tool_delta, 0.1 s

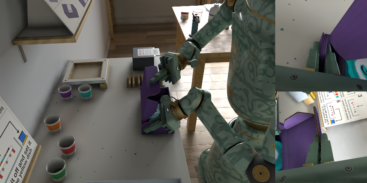R 39 483 696, -69 14 -71, -21 -98 0, 2. L 11 625 610, -81 59 0, -1 -1 100, 9. Base. Camera 1456, -2 60 80, 100 4 0

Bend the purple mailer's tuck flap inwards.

R500499500500500500502 L500500501500500500498 B500500500
